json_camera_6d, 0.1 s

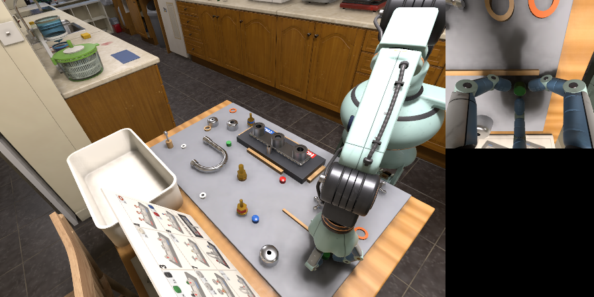R 241 253 571, 11 74 66, 15 64 -75, 31, tips 0 -24 133, 21 12 133, -20 11 132. Base. Camera 1472, -12 -74 -66
{"arm": {"position": [0.241, 0.253, 0.571], "rotation": [0.982, -0.187, 0.040, 0.153, 0.642, -0.751], "gripper": 0.031, "thumb": [0.000, -0.024, 0.133], "index": [0.021, 0.012, 0.133], "middle": [-0.020, 0.011, 0.132]}, "base": [0.000, 0.000, 0.000]}

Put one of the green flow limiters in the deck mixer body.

{"arm": {"position": [0.241, 0.253, 0.571], "rotation": [0.982, -0.187, 0.040, 0.153, 0.643, -0.751], "gripper": 0.022, "thumb": [0.000, -0.019, 0.133], "index": [0.017, 0.009, 0.133], "middle": [-0.016, 0.009, 0.132]}, "base": [0.000, 0.000, 0.000]}
